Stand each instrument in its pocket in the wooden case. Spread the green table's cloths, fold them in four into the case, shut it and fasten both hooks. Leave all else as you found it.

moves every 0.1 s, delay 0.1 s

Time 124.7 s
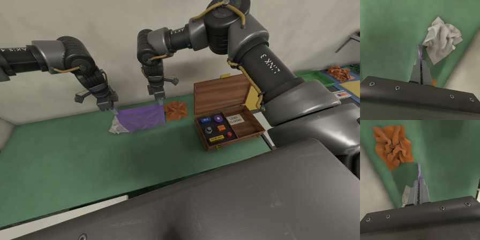C556 R471619359500600500527500404002e526527344 L416618344500600500473500596002e383526298

R506524479 L506525479
R506524479 L507524478
R507524478 L507524478
R507524478 L506524478
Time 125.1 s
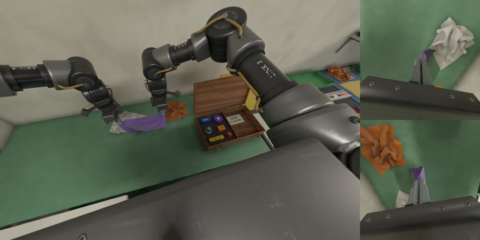C556 R473630351500600500527500404002e528534347 L419629335500600500472500596002e379534297

R507523478e500512501 L506524477
R507524477e498514501 L507524477e498513499
R506523478 L507523478e499514500
R506524478 L507523478
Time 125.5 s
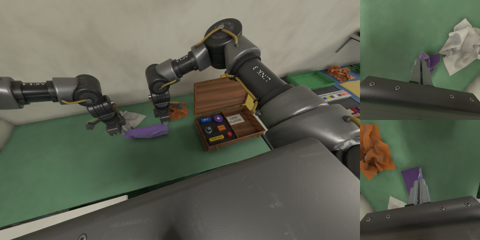C556 R476640341500600500527500404002e529540347 L421640326500600500472500596002e377540297

R507524478 L506524478
R507523478 L506524478
R506523478 L506524478
R507524477 L507524477
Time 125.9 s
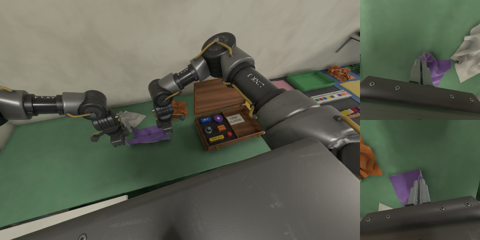C556 R479650332500600500527500404002e528548347 L424649317500600500472500596002e376548296

R507524477 L507523478
R507523478 L507523477
R507523477e493518495 L507523477
R507521475 L507521475
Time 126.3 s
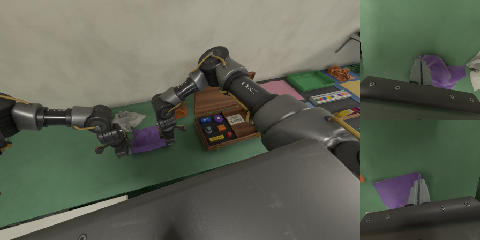C556 R481660323500600500527500404002e527557346 L427659307500600500472500596002e377557296

R507518474 L508518473e505518499
R508516473 L508516472e506516500
R509514472 L508514472
R509510474 L508510475
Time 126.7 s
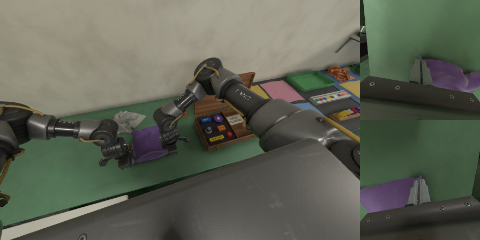C556 R484668312500600500527500404002e524565344 L430668296500600500472500596002e378565295

R506506478 L507507478
R505504482 L505504482
R504503488 L504502487
R502501494 L502501493
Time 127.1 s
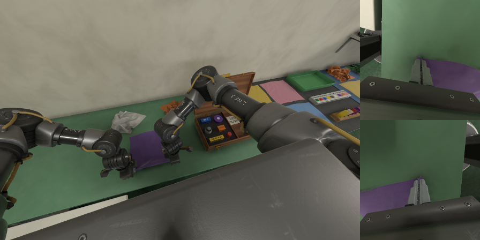C556 R487671302500600500527500404002e522570342 L433671287500600500472500596002e380571295

R501500498
L500500500
R500500500
hold
hold
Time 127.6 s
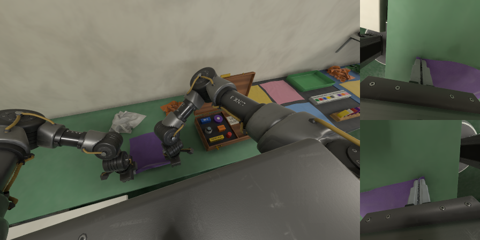C556 R488672301500600500527500404002e521571341 L433671285500600500472500596002e380572295

R500500499500499500530 L500500499500499501530
R500500497 L500500498
R501500495 L501500496500500500500
R502499494 L502499494
R502498493 L502498492
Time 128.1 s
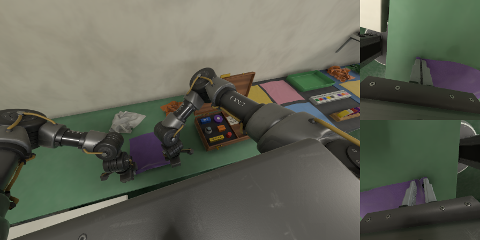C556 R488672300500600500528500404026e521571341 L433671284499600500472500596002e381572295

R502496493 L502496493
R501492496 L501492496
R501487499 L500487498
R499482503 L499482503
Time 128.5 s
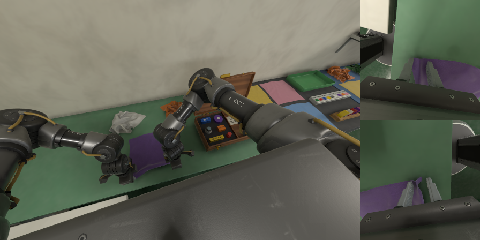C556 R488670297500600500528500404032e520571341 L434670281500600500472500596032e381572295

R497479508e498478504 L498479508
R495478517 L496478517
R493479525 L493479525
R491484532 L490484533e492474499
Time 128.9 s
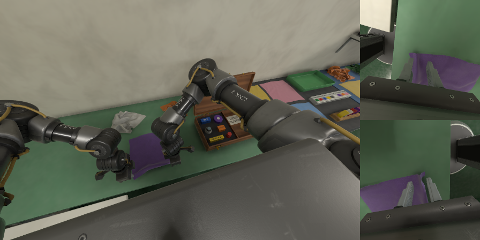C556 R487662301500600500528500404032e520563343 L433661285500600500472500596032e380564297

R489490537 L489489537
R488495540 L488495540
R489498538 L489498537
R493499523 L493499524
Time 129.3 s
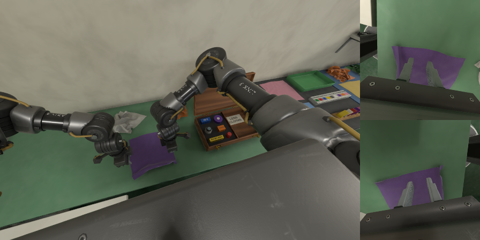C556 R483657316500600500528500404032e525556346 L428657300500600500472500596032e377555296

R498500508
R500500500 L500500500
hold
hold
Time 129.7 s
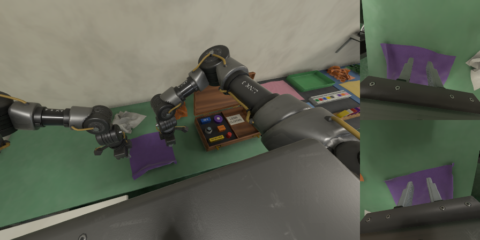C556 R481657322500600500528500404032e527555346 L427656306500600500472500596032e377554296

hold
R499501503500502500496 L499501502500498500496
R498501505500505500500 L499501505500495500500
R497501509500508500500 L498502509500492500500
